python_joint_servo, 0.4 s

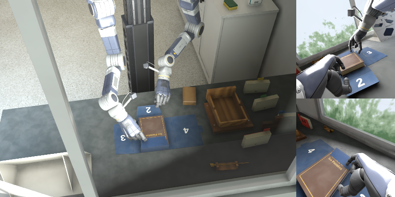R joints -11 16 30 79 29 -74 -23, 504 -160 47, -16 43 -89, 98 18 -8, 45, tips 13 5 121, 15 87 122, 6 43 74, -10 40 66, -21 39 60. L joints -51 -17 1 99 -42 -30 72, 363 -49 52, 27 -39 -88, -92 15 -35, 16, tips 16 -25 105, 17 -70 108, 6 -43 74, -10 -40 66, -22 -39 59. Torso joints 653. Base. Camera 1387 -356 1285, -65 17 -74, 28 96 -3
right.servo_j([-0.195, 0.277, 0.517, 1.376, 0.499, -1.297, -0.395])
right.gripper.move(0.045)
right.move_thumb(0.013, 0.005, 0.121)
right.move_index(0.015, 0.087, 0.122)
right.move_middle(0.006, 0.043, 0.074)
right.move_ring(-0.010, 0.040, 0.066)
right.move_little(-0.021, 0.039, 0.060)
left.servo_j([-0.894, -0.294, 0.018, 1.722, -0.737, -0.527, 1.252])
left.gripper.move(0.016)
left.move_thumb(0.016, -0.025, 0.105)
left.move_index(0.017, -0.070, 0.108)
left.move_middle(0.006, -0.043, 0.074)
left.move_ring(-0.010, -0.040, 0.066)
left.move_little(-0.022, -0.039, 0.059)
torso.move(0.653)
base.move(0.000, 0.000, 0.000)

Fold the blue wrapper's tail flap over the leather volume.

right.servo_j([-0.195, 0.280, 0.515, 1.362, 0.484, -1.303, -0.387])
right.gripper.move(0.044)
right.move_thumb(0.014, 0.005, 0.121)
right.move_index(0.014, 0.085, 0.123)
right.move_ring(-0.010, 0.040, 0.067)
left.servo_j([-0.903, -0.317, -0.001, 1.724, -0.675, -0.566, 1.236])
left.gripper.move(0.018)
left.move_thumb(0.017, -0.024, 0.106)
left.move_little(-0.021, -0.039, 0.060)
